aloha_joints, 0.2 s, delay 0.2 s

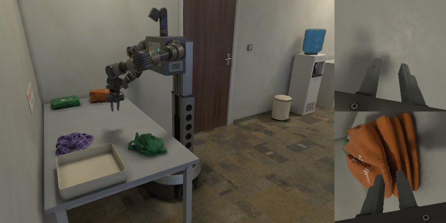R joints 37 81 -124 122 66 -36 -26, 343 -521 877, 79 -18 -58, -57 13 -81, 19. L joints 88 34 -105 99 -60 1 66, 523 181 931, 1 -26 -97, -100 -2 -1, 28. Torso joints 809. Base. Camera 840 1628 1454, -41 -84 -36, -89 45 -2
[1.529, 0.592, -1.830, 1.735, -1.053, 0.021, 1.145, 0.26, 0.640, 1.420, -2.157, 2.128, 1.150, -0.624, -0.454, 0.18, 0.809, 0.000, 0.000, 0.000]

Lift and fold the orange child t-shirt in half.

[1.530, 0.592, -1.830, 1.737, -1.054, 0.020, 1.147, 0.26, 0.844, 1.678, -1.953, 2.294, 0.425, -0.728, -0.090, 0.28, 0.809, 0.000, 0.000, 0.000]
